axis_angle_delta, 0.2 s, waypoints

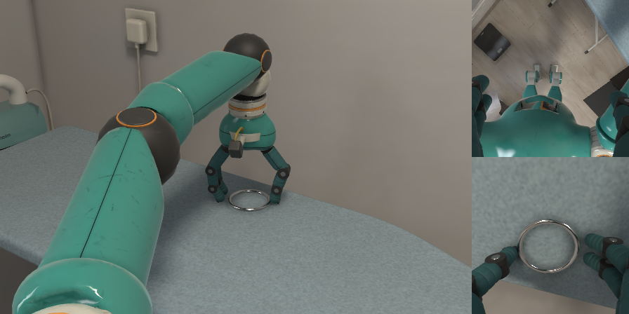R 665 -468 897, 5 -2 -100, 38 93 0, 73, tips 0 -45 146, 12 45 147, -12 45 147. L 370 -39 1231, 0 0 -100, 0 -100 0, 126, tips 0 75 145, 12 -74 147, -12 -74 147. Camera -236 -294 1385, 90 -15 -42, -17 -98 -1

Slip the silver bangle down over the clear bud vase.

right position: 0.0 0.0 0.2; rotation: -1.00 0.03 0.01 0.1; gripper: 6.6; thumb: 0.0 0.4 0.0; index: 0.0 -0.4 0.0; middle: 0.0 -0.4 0.0
left position: 0.0 0.0 0.0
